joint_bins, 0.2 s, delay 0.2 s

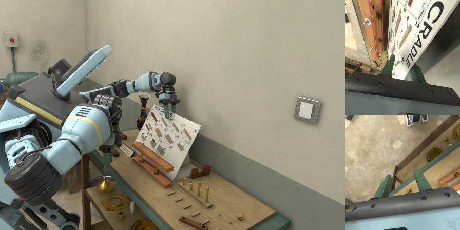R joints 138 68 -74 129 115 -109 66, 358 -301 1038, 0 0 -100, 1 100 0, 57. L joints 131 38 -79 67 109 -92 -24, 634 232 1040, 8 -40 -91, 85 51 -15, 38. Torso joints 348. Base. Camera 451 -1131 1487, 13 94 -30, 99 -12 7

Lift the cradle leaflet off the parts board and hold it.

128 128 128 128 128 128 128 131 128 129 129 132 128 128 131 87 128 128 128 128
